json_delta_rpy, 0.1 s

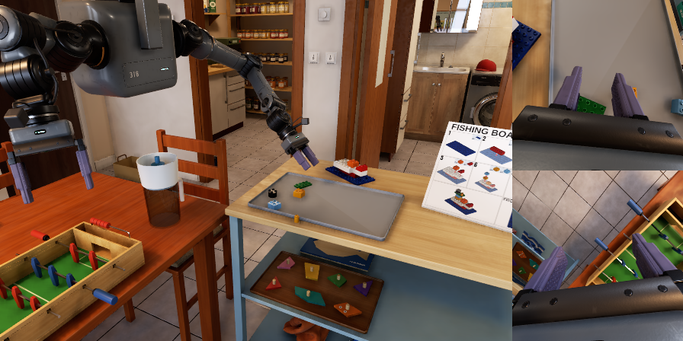R 343 -529 309, 28 -13 -95, -62 -78 -8, 94. L 529 297 102, 72 -17 -67, -22 -98 0, 44. Base. Camera 965 -886 591, -45 81 -38, 88 48 -2

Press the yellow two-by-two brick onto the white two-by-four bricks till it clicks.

{"left": {"position": {"x": -8.9, "y": -17.5, "z": -5.9}, "rotation": {"roll": 0.0, "pitch": 0.3, "yaw": 1.8}}}
